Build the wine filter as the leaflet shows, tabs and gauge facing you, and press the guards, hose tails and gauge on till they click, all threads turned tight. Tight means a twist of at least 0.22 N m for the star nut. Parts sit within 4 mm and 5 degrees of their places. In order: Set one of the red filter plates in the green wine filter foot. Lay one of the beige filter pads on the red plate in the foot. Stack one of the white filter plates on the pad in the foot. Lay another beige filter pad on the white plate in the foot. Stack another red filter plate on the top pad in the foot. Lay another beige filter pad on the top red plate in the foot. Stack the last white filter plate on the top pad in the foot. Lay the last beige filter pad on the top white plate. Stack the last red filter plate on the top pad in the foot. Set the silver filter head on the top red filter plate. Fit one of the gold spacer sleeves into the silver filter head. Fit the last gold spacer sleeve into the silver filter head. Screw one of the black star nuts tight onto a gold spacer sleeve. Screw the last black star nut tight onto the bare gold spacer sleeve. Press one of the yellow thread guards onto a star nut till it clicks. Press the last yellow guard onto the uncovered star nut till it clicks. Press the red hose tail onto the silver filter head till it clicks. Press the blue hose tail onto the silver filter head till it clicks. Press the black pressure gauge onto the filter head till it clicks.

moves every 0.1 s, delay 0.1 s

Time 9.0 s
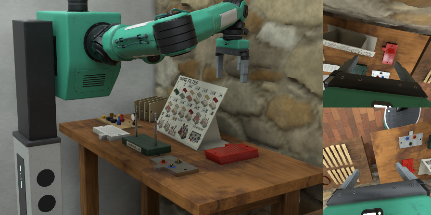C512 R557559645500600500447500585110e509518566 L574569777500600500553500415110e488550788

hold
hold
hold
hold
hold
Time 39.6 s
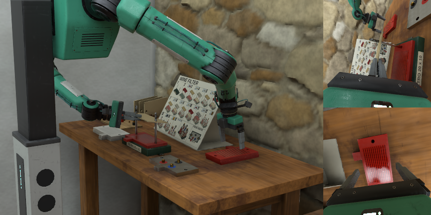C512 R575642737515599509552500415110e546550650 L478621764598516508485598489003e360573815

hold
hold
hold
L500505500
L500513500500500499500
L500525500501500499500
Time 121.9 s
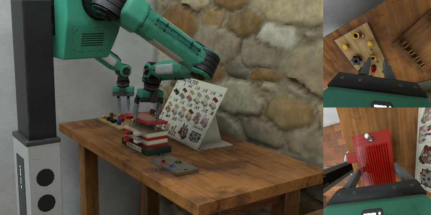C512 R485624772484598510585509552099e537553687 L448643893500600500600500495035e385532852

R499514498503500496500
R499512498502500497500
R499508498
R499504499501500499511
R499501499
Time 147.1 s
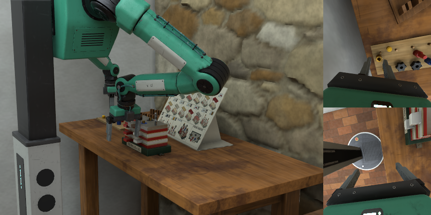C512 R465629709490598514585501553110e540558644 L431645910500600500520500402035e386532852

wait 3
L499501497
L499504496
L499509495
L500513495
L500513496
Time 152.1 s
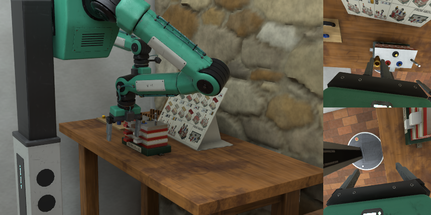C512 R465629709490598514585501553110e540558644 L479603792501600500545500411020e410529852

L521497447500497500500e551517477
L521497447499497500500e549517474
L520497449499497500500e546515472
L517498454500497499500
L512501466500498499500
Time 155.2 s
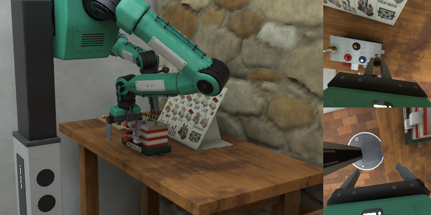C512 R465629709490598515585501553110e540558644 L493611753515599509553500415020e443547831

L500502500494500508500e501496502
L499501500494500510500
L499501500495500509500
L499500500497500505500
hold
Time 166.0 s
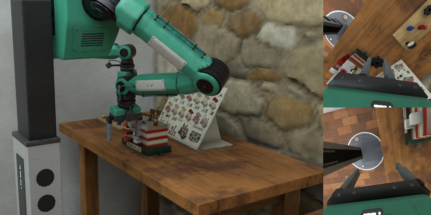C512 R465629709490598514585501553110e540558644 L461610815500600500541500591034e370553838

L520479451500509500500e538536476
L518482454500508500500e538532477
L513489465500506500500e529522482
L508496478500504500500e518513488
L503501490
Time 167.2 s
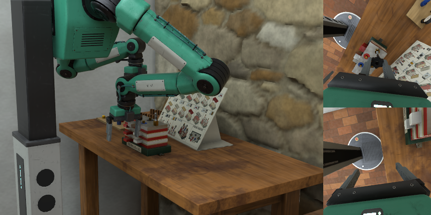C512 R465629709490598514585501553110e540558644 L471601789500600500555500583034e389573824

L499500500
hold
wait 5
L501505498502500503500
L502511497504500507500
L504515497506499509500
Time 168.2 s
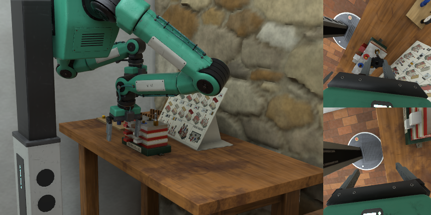C512 R465629709490598514585501553110e540558644 L471602789498600501555500583034e390573824

L504517498507500509500
L501515500505500506500
L497511501502500503500
L495507501
L495505501
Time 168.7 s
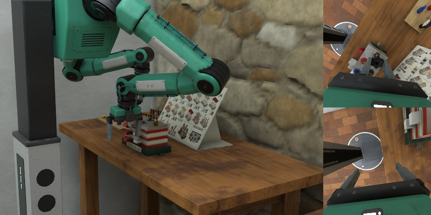C512 R465629709490598515585501553110e540558644 L473610789486598510555500583034e397576821

L496504501498500496500
L498503501495500492500
L499502500493500490500
L499501499494500491500
L499500499497500494500
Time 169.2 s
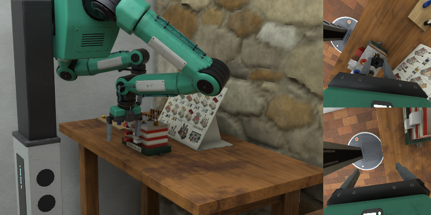C512 R465629709490598514585501553110e540558644 L471613789495600503555500583034e389575822

hold
hold
L500502499
L500504499
L499508500
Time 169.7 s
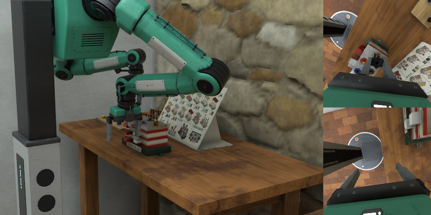C512 R465629709490598514585501553110e540558644 L471614789500600501555500583034e386574822

L499510500
L499510499
L499508499
L500505499
L499502499500504500500
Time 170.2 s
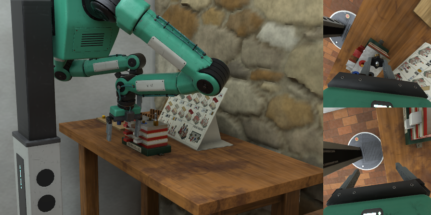C512 R465629709490598514585501553110e540558644 L471619789500600501555500583034e385575821

L499502500500523500500
L500502500500544501500
L500502500500555501500e510479525
L500502500499557501500
L500502500500557501500
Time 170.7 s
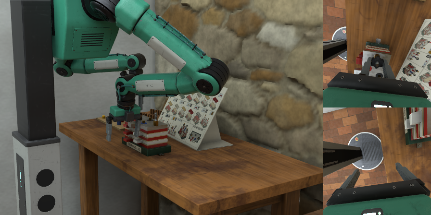C512 R465629709490598515585500553110e540558644 L471619789500600501590500543034e387569828

L500502500500556501500
L500502500500556501500e511481517
L500502500500556501500
L500502500500557501500
L500502500500557501500
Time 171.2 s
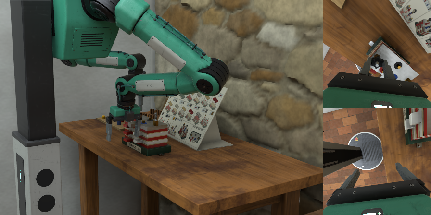C512 R465629709490598515585500553110e540558644 L471619789500600500583500444034e392559837

L500502500500557501500e513483512
L500502500500557501500
L500502500500557501500
L500502500500556501500
L500502500501557501500
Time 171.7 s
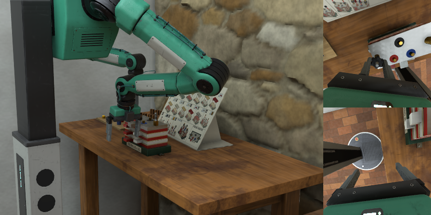C512 R465629709490598514585500553110e540558644 L471619789500600500493500400034e397550843

L500502500501557501500e514484508
L500502500501556501500
L500502499501557501500
L500502499501557501500
L500502499501557501500
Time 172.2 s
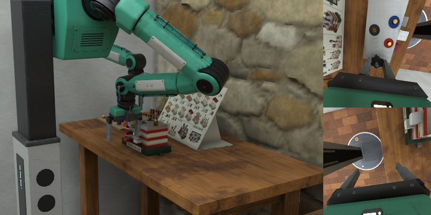C512 R465629709490598514585500553110e540558644 L471619789500600500410500456034e402542848

L500502499501557500500
L500502499500557500500e515484505
L500502499500557501500
L500502499501556500500
L500502499500557500500
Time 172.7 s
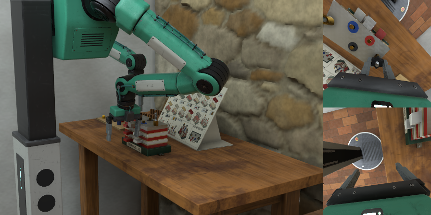C512 R465629709490598514585500553110e540558644 L471619789500600500417500555034e408534851

L500502499500557500500
L500502499500557500500
L501502499500553500500
L501502499500534500500
hold
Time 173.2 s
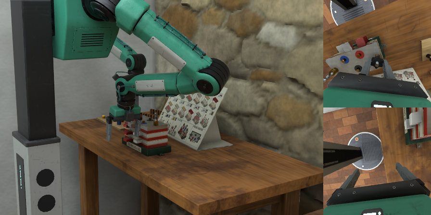C512 R465628709490598514585500553110e540558644 L471619789500600500504500600034e414527852

hold
hold
L500499499
hold
hold
hold
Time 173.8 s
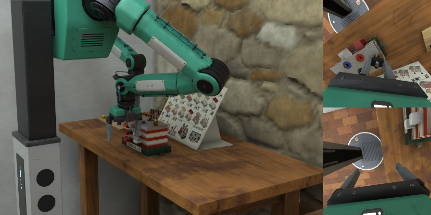C512 R465629709490598514585501553110e540558644 L471619789500600500514500599034e414526852

L499499499
hold
hold
hold
L499499499500500500512
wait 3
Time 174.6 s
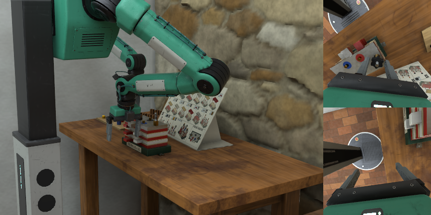C512 R465628709490598514585501553110e540558644 L471619789500600500514500599046e414526852

L500500499500495500500
L500501500501474500500
L500502500501453500500
L499501499500443500500
L499500499500442500500
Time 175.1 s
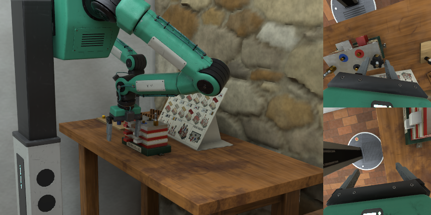C512 R465629709490598514585501553110e540558644 L471620789499600500478499598046e412530852

L499499499501442500500
L499499499501442499500
L499500499501442499500
L499500499500441500500e491513495
L499499499500441500500
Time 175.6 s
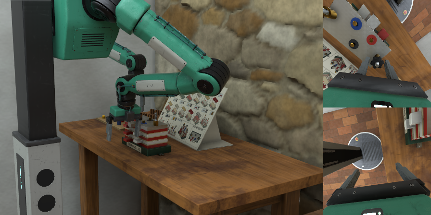C512 R465629709490598514585501553110e540558644 L471620789500600500403500526046e405539849

L499499500501441500500
L499500499501442500500
L500500499500442499500
L500499499500442499500
L499499499501441500500e493514493
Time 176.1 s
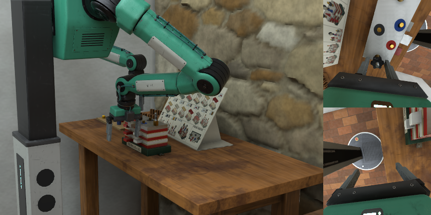C512 R465629709490598514585501553110e540558644 L471620789499600500425500434046e400546846

L499500499501441500500
L500500499500442500500
L499499499500442500500
L499499499501442500500
L499499499501442499500e492516488
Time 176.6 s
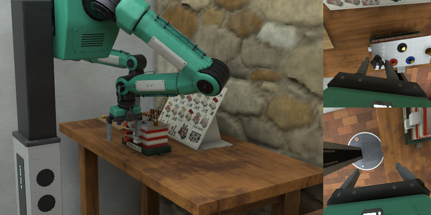C512 R465629709490598514585501553110e540558644 L471620789499600500534500406046e394555841

L499500499501441499500
L499500499500441500500
L500500498500442500500
L500499499501442500500e492518483
L499499499501447500460
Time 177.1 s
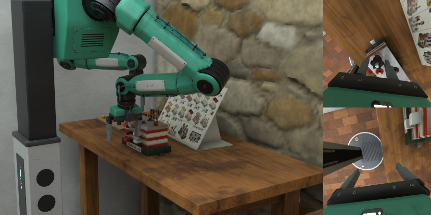C512 R465629709490598514585501553110e540558644 L471620789499600500599501487046e389565833

L499499500501468499460
L499500499501489499460
L499500499500499500500
hold
hold
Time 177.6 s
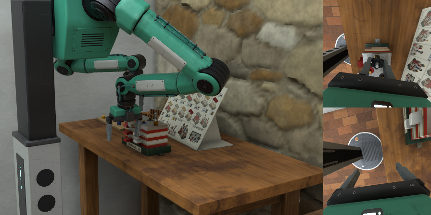C512 R465629709490598514585501553110e540558644 L471620789500600500593500537034e387569828

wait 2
L499500499500525500500
L499500499500549500500
L499500499500559500500e512479521
L499500499500559500500
L499499499500559501500
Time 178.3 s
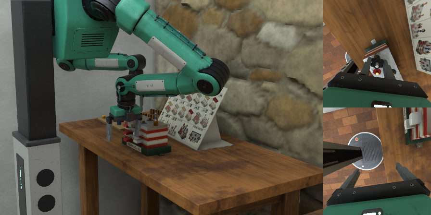C512 R465629709490598514585501553110e540558644 L471620789500600500598500480034e390564834

L499499499500559501500
L499499499499559501500e511481514
L499499499499559501500
L499499499500559501500
L499499499500559501500
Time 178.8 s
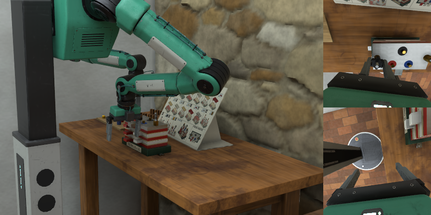C512 R465628709490598514585501553110e540558644 L471620789500600500537500407034e395554841

L499499500499560501500e512482511
L499499500500559501500
L499499500500559501500
L499499500500559501500
L499499500500559501500
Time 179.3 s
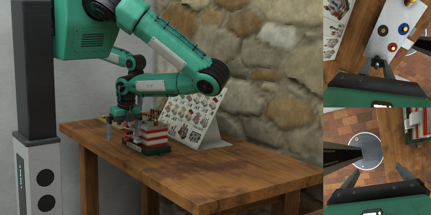C512 R465629709490598514585501553110e540558644 L471620789501600500426500433034e400545846

L499499500500559501500e514483507
L500499500500559501500
L500499500500560501500
L500499500501560501500
L500499500501559501500
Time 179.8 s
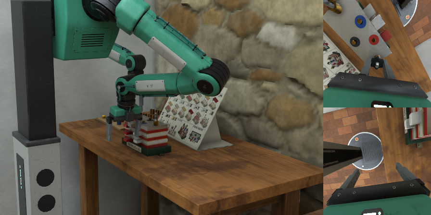C512 R465629709490598514585501553110e540558644 L471620789500600499407500535034e406537850

L500499500501559501500e516483504
L500499500501559500500
L500499500501560500500
L501499500501556500500
L501499500501535500500
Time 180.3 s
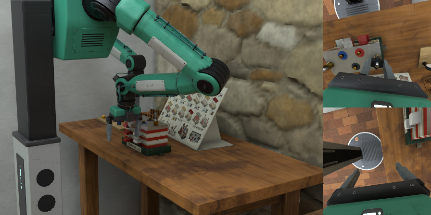C512 R465629709490598514585501553110e540558644 L471620789500600500490500599034e412529852

hold
L501499500501502500500
hold
hold
L501499500501499500512
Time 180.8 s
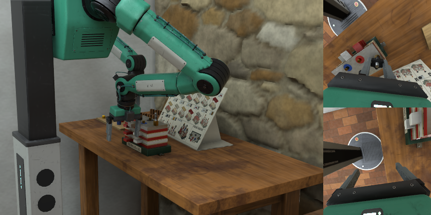C512 R465629709490598514585501553110e540558644 L471620789499600500521500598034e414526852

hold
hold
hold
L499499498500496500500
L498499498500476500500
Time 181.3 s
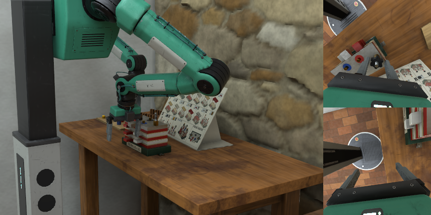C512 R465629709490598514585501553110e540558644 L471620790499600500520500598046e415527852

L498499499500454499500
L499500499500444499500
L499500499501442500500e491514497
L499499499501441500500
L500499499500441500500
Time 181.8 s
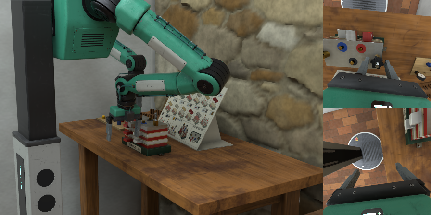C512 R465629709490598514585501553110e540558644 L471620789500600500446500584046e410533851

L499500499500442500500
L499500499501442500500
L499499500501442500500
L499499500501441499500e491513495
L499500499501441499500
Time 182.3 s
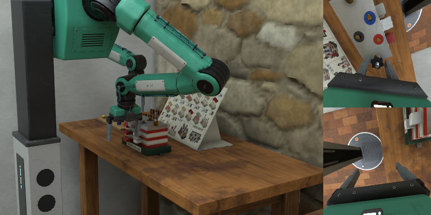C512 R465629709490598514585501553110e540558644 L471620789499600500400499491046e404541848

L499500498500442500500
L500499499500442500500
L499499499500441500500
L499499499501442500500
L499500499501442500500e492514491
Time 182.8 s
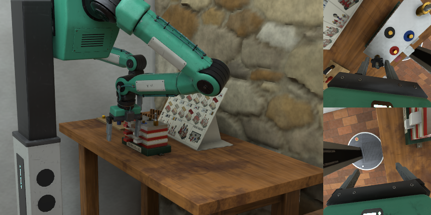C512 R465629709490598514585501553110e540558644 L471620789499600500463500407046e398549844

L500500499501441499500
L500499499500441499500
L499499499500442500500
L499499499501442500500e492516488
L499500499501442500500
